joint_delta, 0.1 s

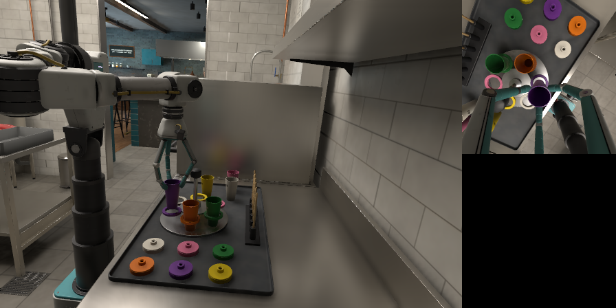R joints 75 64 -78 114 -97 91 48, 420 -247 139, 0 0 -100, -100 -2 0, 43, tips 0 -27 199, 24 14 199, -25 15 200. Torso joints 452. Base. Camera 640 -1026 462, -6 96 -26, 100 8 6

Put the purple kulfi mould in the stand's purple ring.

R478497490493479476497485t500505499i493495498m507495498 B500500500
